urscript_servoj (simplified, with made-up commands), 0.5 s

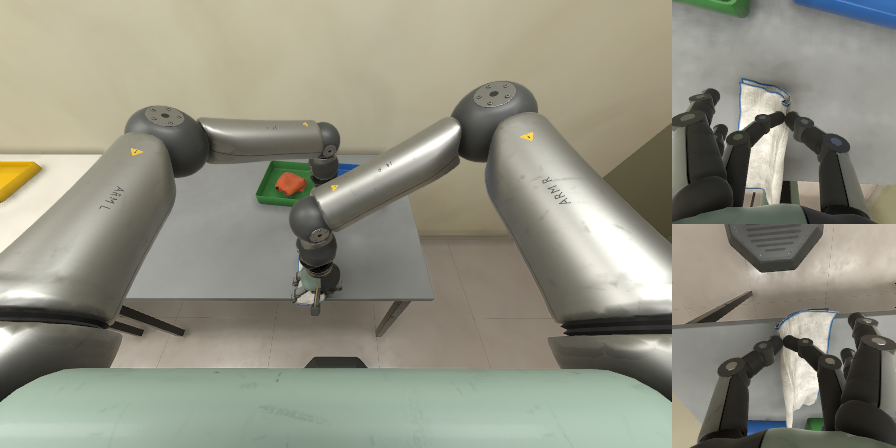R joints 99 0 -114 114 -65 -1 112, 348 37 97, -1 0 -100, 0 100 0, 0, tips 0 -10 145, 23 78 145, 0 6 147, -23 78 145. L joints 94 6 -114 71 -67 6 -114, 609 34 95, 8 0 -100, 0 -100 0, 0, tips 0 10 145, 23 -78 145, 0 -6 147, -23 -77 145. Torso joints 775. Base. Head 0 53. Camera 130 1 693, 60 0 -80, 0 -100 0
right: servoj([1.7258, -0.0006, -1.9929, 1.9930, -1.1264, -0.0210, 1.9500])
right: rq_move(255)
right: set_thumb([0.000, -0.010, 0.145])
right: set_index([0.023, 0.078, 0.145])
right: set_middle([0.000, 0.006, 0.147])
right: set_ring([-0.023, 0.078, 0.145])
left: servoj([1.6322, 0.1131, -1.9831, 1.2345, -1.1736, 0.1114, -1.9956])
left: rq_move(255)
left: set_thumb([0.000, 0.010, 0.145])
left: set_index([0.023, -0.078, 0.145])
left: set_middle([0.000, -0.006, 0.147])
left: set_ring([-0.023, -0.077, 0.145])
set_torso([0.775])
set_base([0.000, 0.000, 0.0000])
set_head([0.0016, 0.9267])

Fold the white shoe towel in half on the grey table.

right: servoj([1.6442, 0.1470, -2.1392, 2.0553, -1.0402, -0.1782, 1.8329])
right: rq_move(254)
right: set_thumb([0.000, 0.004, 0.139])
right: set_middle([0.000, -0.014, 0.136])
left: servoj([1.5086, -0.1203, -2.0396, 0.9402, -1.1191, 0.1343, -2.0172])
left: set_thumb([0.000, -0.004, 0.138])
left: set_middle([0.000, 0.014, 0.136])
set_torso([0.778])
set_base([0.000, 0.000, -0.0001])
